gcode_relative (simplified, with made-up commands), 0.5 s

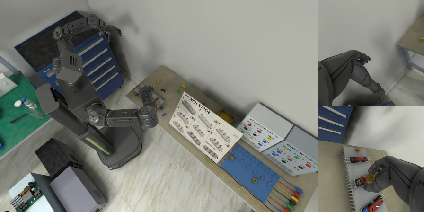R 440 -97 70, -1 -1 -100, 61 79 -2, 34, tips 13 16 105, 18 62 106, 4 63 105, -10 63 102, -23 65 92. L 448 330 313, 0 0 -100, -100 0 0, 81, tips 13 10 103, 18 -89 104, 3 -90 105, -11 -90 102, -24 -88 86. Base. Camera 174 -779 1211, 21 42 -88, 83 -56 -7

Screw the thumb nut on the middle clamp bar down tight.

T1 G91 G1 X1.8 Y-0.5 Z0.3 A-0.1 B-0.2 C33.6 S33.8
T2 G91 G1 X0.2 Y0.2 Z-0.1
